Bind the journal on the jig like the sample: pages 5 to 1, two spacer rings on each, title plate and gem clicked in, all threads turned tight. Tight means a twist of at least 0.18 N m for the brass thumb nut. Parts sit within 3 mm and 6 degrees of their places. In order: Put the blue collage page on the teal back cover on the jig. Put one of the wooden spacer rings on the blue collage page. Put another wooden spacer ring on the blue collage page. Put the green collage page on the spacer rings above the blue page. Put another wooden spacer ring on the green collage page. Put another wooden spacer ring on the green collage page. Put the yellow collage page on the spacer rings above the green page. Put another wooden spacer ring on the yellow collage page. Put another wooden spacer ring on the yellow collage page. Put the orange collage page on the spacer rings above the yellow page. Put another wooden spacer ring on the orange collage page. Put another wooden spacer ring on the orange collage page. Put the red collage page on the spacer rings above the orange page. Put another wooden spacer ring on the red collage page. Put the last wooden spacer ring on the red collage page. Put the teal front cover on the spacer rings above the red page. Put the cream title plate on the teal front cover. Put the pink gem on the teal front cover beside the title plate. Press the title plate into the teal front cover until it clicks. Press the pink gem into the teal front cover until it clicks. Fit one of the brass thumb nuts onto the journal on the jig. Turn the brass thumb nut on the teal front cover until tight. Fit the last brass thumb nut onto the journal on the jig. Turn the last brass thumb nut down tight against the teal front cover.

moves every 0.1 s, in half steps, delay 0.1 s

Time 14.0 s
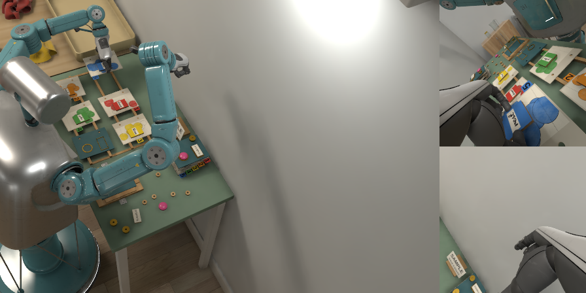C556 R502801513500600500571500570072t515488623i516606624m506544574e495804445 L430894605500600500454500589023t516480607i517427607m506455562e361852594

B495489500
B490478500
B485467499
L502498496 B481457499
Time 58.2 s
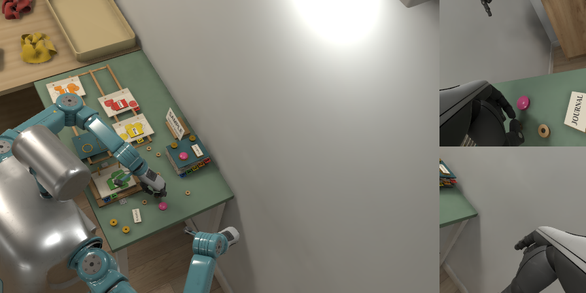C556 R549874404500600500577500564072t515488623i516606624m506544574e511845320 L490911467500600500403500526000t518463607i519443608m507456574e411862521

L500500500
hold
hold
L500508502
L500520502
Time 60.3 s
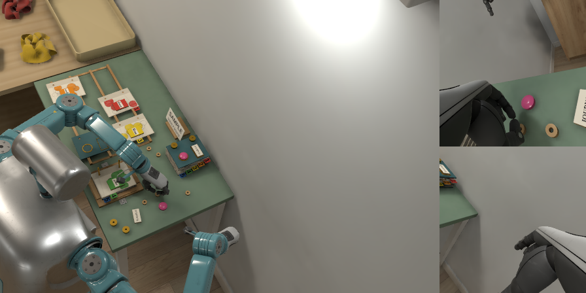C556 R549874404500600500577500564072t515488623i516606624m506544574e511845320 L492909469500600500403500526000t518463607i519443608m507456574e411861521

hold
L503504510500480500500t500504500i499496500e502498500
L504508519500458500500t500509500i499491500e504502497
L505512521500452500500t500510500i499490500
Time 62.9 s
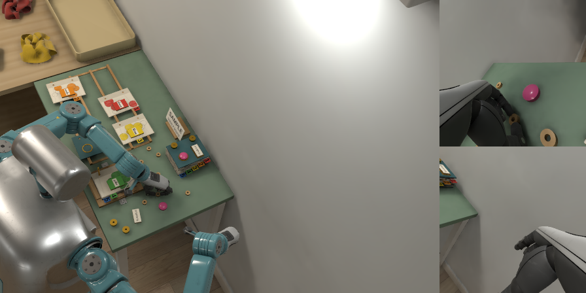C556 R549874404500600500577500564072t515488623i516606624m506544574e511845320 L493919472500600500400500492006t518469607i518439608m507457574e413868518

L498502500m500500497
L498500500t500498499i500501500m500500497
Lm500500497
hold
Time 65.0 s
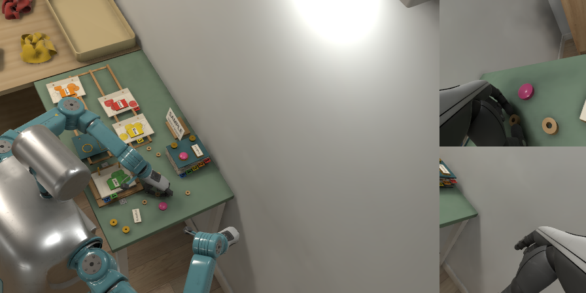C556 R549874404500600500577500564072t515488623i516606624m506544574e511845320 L493919472500600500402500519011t517471606i518435608m507457570e411865520

Lt500495500i500505500m500500503
L500504500
hold
Lt500501500i500500501
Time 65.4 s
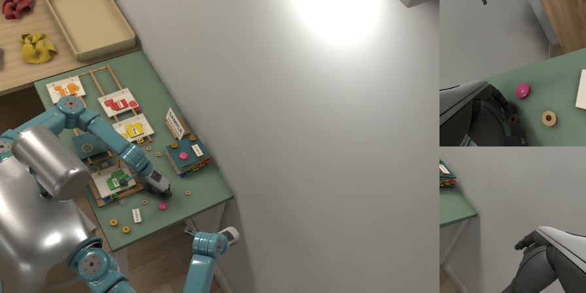C556 R549874404500600500577500564072t515488623i516606624m506544574e511845320 L494919472500600500404500528006t517468606i518438607m507457574e411864520

Li500501500m500500499
Lm500500497
Lt500499500i500502500
L498500500m500500497
hold
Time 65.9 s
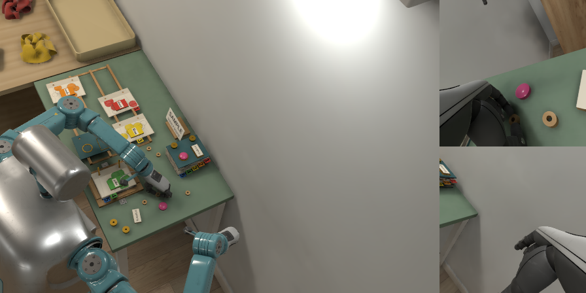C556 R549874404500600500577500564072t515488623i516606624m506544574e511845320 L494919472500600500404500528006t517469606i518439607m507457571e411864520

Lt500498499i500502499m500500498
L500500500
hold
hold
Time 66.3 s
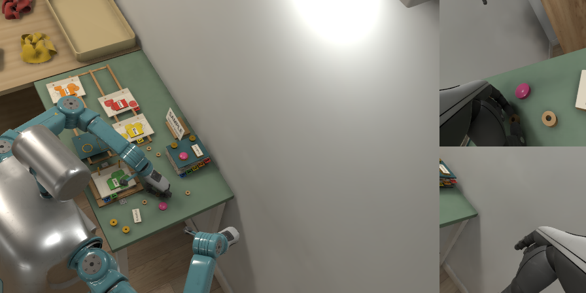C556 R549874404500600500577500564072t515488623i516606624m506544574e511845320 L493919472500600500404500528005t517468606i518440607m507457569e411864520

L500488500
L498476502
L482458512500496500500
L463446523500490500500
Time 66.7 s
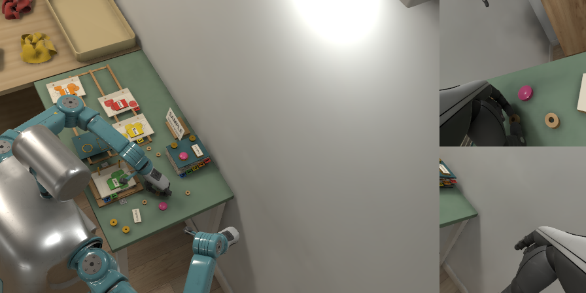C556 R549874404500600500577500564072t515488623i516606624m506544574e511845320 L493916472500600500404500528005t517468606i518440607m507457569e411863521

L443440537500484500500
L430440544500480500500e433462538
L421442548500478500500e421460536
L419444550500478502500e415464532
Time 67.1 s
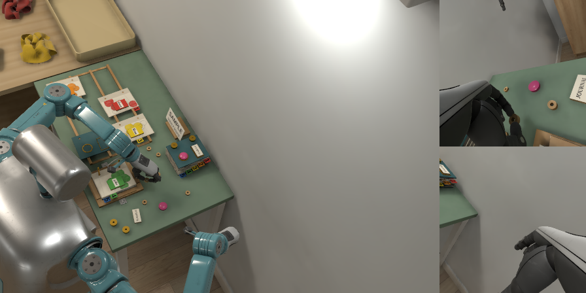C556 R549874404500600501577500564072t515488623i516606624m506544574e511845320 L481903480501600500401501516005t517468606i518440607m507457569e400856528

L417448552498478502500e410468527
L417454552500476502500
L421466548500478502500
L432478542500482502500
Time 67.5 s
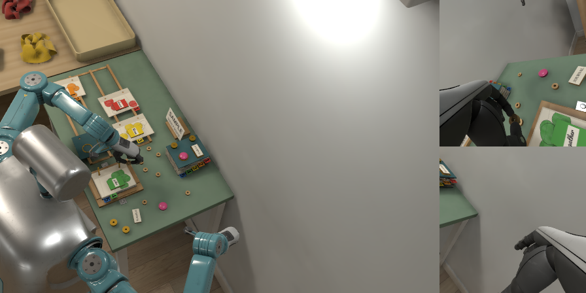C556 R549874404500600500577500564072t515488623i516606624m506544574e511845320 L463893491500600500400500499005t517468606i518440607m507457569e382850533

L458498527500488502500
L482512512
L496514503
hold
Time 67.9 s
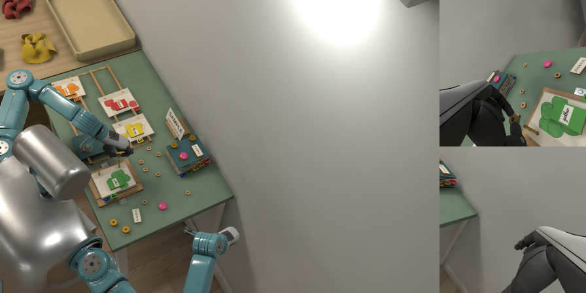C556 R549874404500600500577500564072t515488623i516606624m506544574e511845320 L456893496500600500400500492005t517468606i518440607m507457569e370849534

hold
L500500500
hold
L500506500
L500514500
L500520500
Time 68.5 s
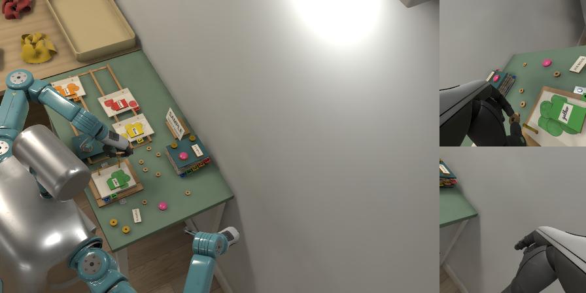C556 R549874404500600500577500564072t515488623i516606624m506544574e511845320 L456893496500600500400500492005t517468606i518440607m507457569e370849534

L500520500
L500518500
L500516500
L500514500
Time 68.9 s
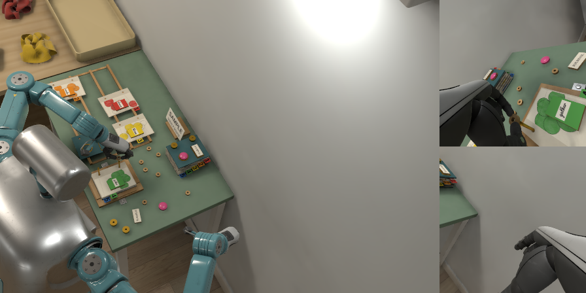C556 R549874404500600500577500564072t515488623i516606624m506544574e511845320 L456897496500600500400500492005t517468606i518440607m507457569e370852534

L500512500
L500508500
hold
hold
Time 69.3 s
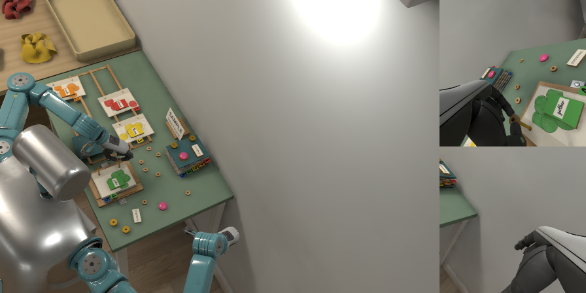C556 R549874404500600500577500564072t515488623i516606624m506544574e511845320 L456900496499600500400499492005t517468606i518440607m507457569e370853534

hold
L500518500
L500536500
L500546500
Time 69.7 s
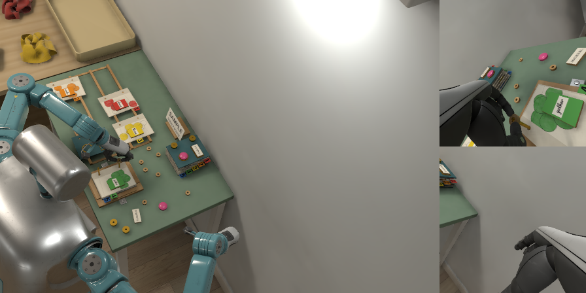C556 R549874404500600500577500564072t515488623i516606624m506544574e511845320 L456902496499600500400499492005t517468606i518440607m507457569e370854534

L500546500e496518498
L498536500e498512498
L498524500e498510498
L500512500t500499500i500501500e498506500
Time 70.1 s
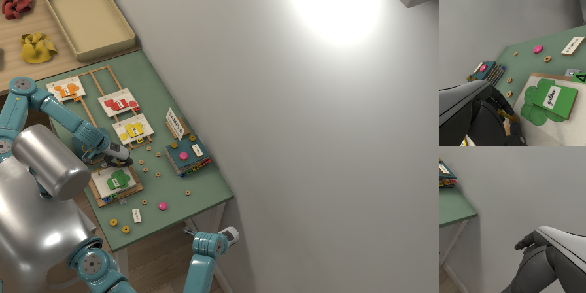C556 R549874404500600500577500564072t515488623i516606624m506544574e511845320 L455911496499600500400499492005t517468606i518440607m507457569e369858533

Lt500501500i500499500
Lt500502500
L500500500t500503500i500498500
Lt500503500i500497500
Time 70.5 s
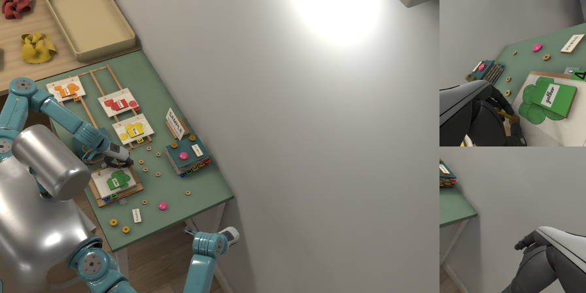C556 R549874404500600500577500564072t515488623i516606624m506544574e511845320 L455912496500600500400500492007t517469606i518438608m507457569e369858533

Lt500503500i500496500m500500501
Li499497500m500500503
Li499498500m500500504
hold
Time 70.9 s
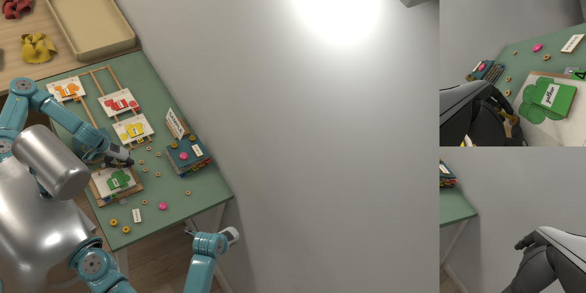C556 R549874404500600500577500564072t515488623i516606624m506544574e511845320 L455912496500600500400500492012t517473606i517434608m507457571e369858533

hold
L500472500
L500444500i500499500
L502432500m499500501
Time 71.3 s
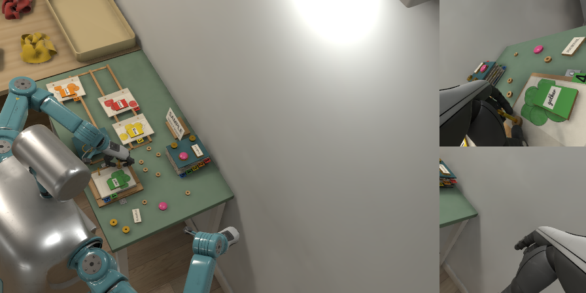C556 R549874404500600500577500564072t515488623i516606624m506544574e511845320 L455908496500600500400500492013t517473606i517434608m507457573e369858533

L504438497500498500500
L517456480500496500500
L531480460500494500500
L548504442500492500500e590502493
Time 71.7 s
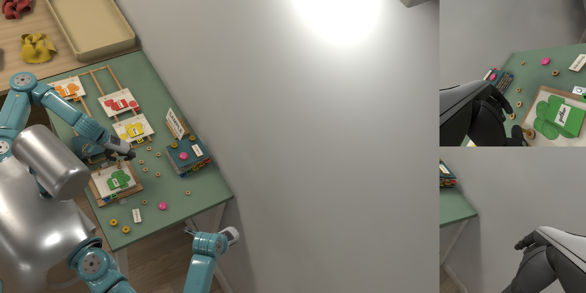C556 R549874404500600500577500564072t515488623i516606624m506544574e511845320 L458897493500600500400500490013t517473606i517433608m506457574e372852534

L559518433500488500500e607510483
L562528427500488500500e612520472
L560534427500488500500e607528463
L559540429500488498500e598532456
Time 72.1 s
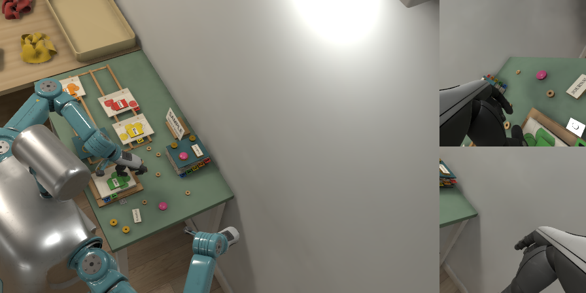C556 R549874404500600500577500564072t515488623i516606624m506544574e511845320 L470901479499600500402499482013t517473606i517433608m506457574e393854530

L557544435500490498500e587534453
L543544447500492500500
L529540463500494500500
L517524480
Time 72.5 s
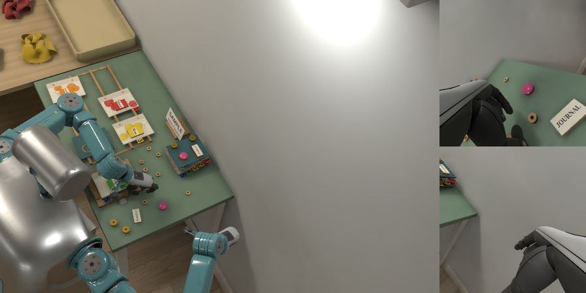C556 R549874404500600500577500564072t515488623i516606624m506544574e511845320 L480910466499600500403499475013t517473606i517433608m506457574e412861521

hold
hold
hold
L501510496
L501522490
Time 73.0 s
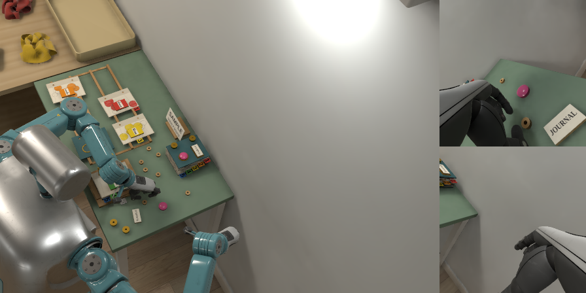C556 R549874404500600500577500564072t515488623i516606624m506544574e511845320 L481912465500600500403500475013t517473606i517433608m506457574e414863518

L501528490
L503526494
L500522498
L500518500
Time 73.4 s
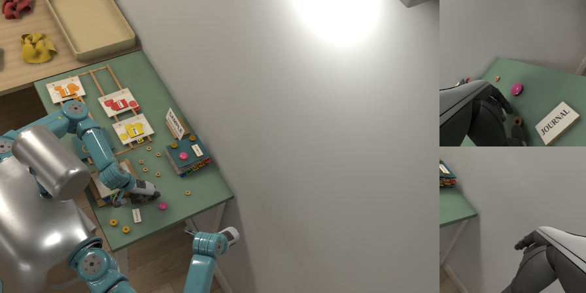C556 R549874404500600500577500564072t515488623i516606624m506544574e511845320 L482917463500600500403500475013t517473606i517433608m506457574e415866517

L500512500
hold
hold
Lt500497500i500502501
Lt500495500i500504501
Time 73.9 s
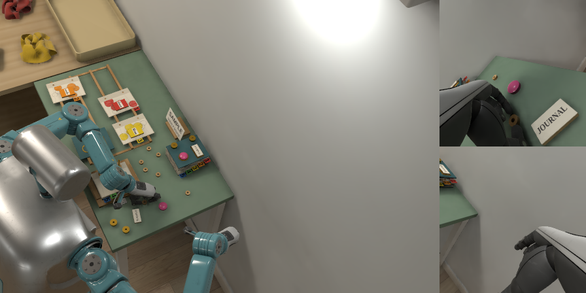C556 R549874404500600500577500564072t515488623i516606624m506544574e511845320 L482919463500600500403500475013t517473606i518433607m506457574e414868517

hold
Li500504500
Li500504500
Lt500499500i500504500
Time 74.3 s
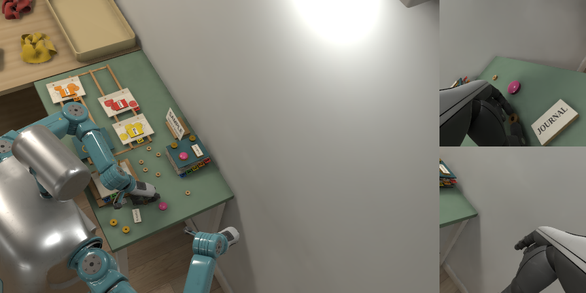C556 R549874404500600500577500564072t515488623i516606624m506544574e511845320 L482919463500600500403500475007t517468606i518437607m506457574e414868517

Lt500502500i500500501
Lt500501500i500501500m500500499
Lm500500497
L498502500t500499500i500502500
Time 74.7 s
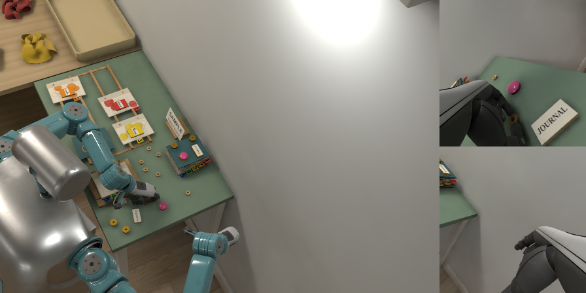C556 R549874404500600500577500564072t515488623i516606624m506544574e511845320 L482919463500600500403500475007t517469606i518438607m506457574e414868517

L498498500m500500497
hold
Lt500498499
Li500502499
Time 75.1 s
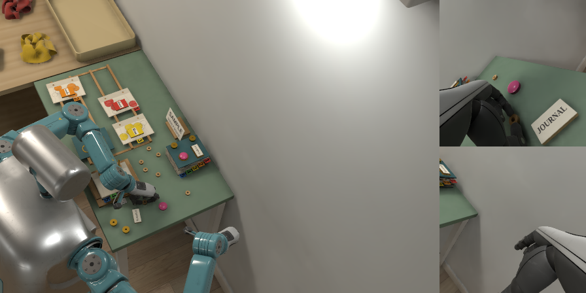C556 R549874404500600500577500564072t515488623i516606624m506544574e511845320 L482919463500600500403500475006t517469606i518439608m506457570e415868517

hold
hold
L500488500
L498474502500502500500e499480508
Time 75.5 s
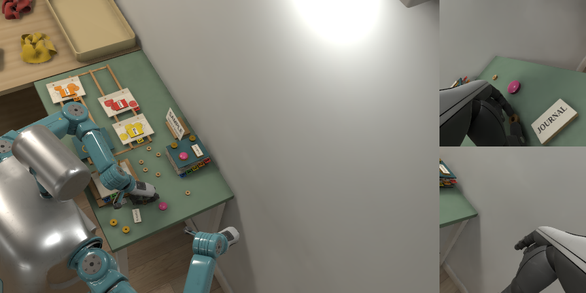C556 R549874404500600500577500564072t515488623i516606624m506544574e511845320 L482919463500600500403500475005t517468606i518439607m506457570e415868517

L483456510500518500500e479464526
L463442520500538500500e450452546
L444438529500558500500e418444560
L431442536500572500500
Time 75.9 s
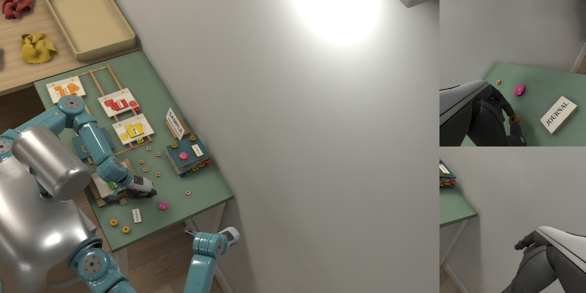C556 R549874404500600501577500564072t515488623i516606624m506544574e511845320 L478911465500600500401500488005t517468606i518439607m506457570e410861522

L424448539500578502500
L424454541500580502500
L424458539498580500500
L424462539498580500500
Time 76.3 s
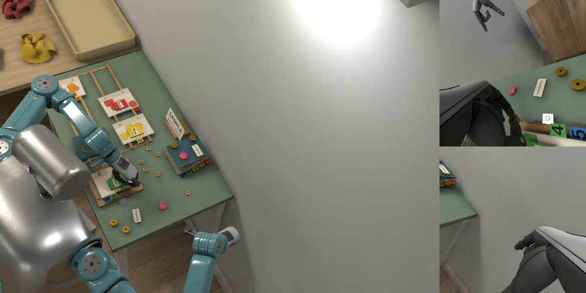C556 R549874404500600501577500564072t515488623i516606624m506544574e511845320 L463900473500600501409499540005t517468606i518439607m506457570e388850532

L426466539498580502500
L426470539498580502500
L431480536498574502500
L440490531500564502500
